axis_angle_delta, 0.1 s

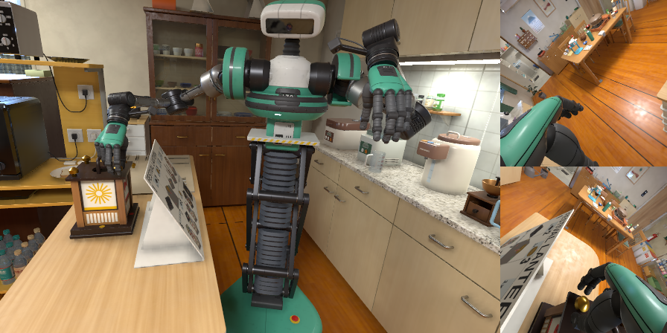R 368 -504 1065, -1 -1 -100, 99 16 -1, 37, tips 14 20 125, 24 73 126, 6 72 125, -10 42 60, -21 40 55. L 535 167 1268, 0 0 -100, -100 0 0, 96, tips 15 12 123, 21 -106 124, 4 -106 125, -13 -107 122, -28 -104 102. Base. Camera 1145 -35 1367, -95 -8 -32, -10 99 6

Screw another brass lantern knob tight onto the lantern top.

right position: 0.0 0.0 0.2; rotation: 0.03 -0.01 1.00 27.3; gripper: 3.7; thumb: 0.0 0.0 0.0; index: 0.0 0.0 0.0; middle: 0.0 -0.1 0.0; ring: 0.0 -0.2 0.3; little: 0.0 0.0 0.2
left position: 0.0 0.0 0.0
base: 0.0 0.0 0.0
